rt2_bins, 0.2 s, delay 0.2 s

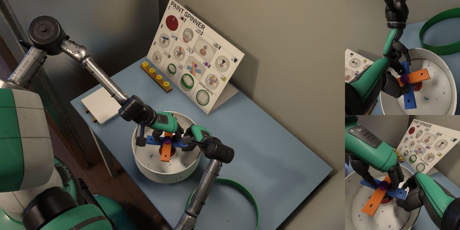R 490 -89 117, -33 33 -88, 70 71 1, 14, tips 15 26 124, 15 65 125, 7 45 63, -10 43 56, -22 42 50. L 445 -47 140, 0 1 -100, -84 54 1, 39, tips 15 -20 124, 24 -74 125, 6 -73 125, -10 -40 66, -22 -39 60. Base. Camera 131 -439 1096, 35 40 -85, 77 -64 1

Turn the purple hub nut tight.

0 128 128 128 128 128 128 253 128 128 128 128 128 128 128 128 128 128 128 128 128 128 128 128 128 128 127 127 153 153 128 128 128 128 128 128 128 128 128 128 128 128 128 128 128 128 128 128
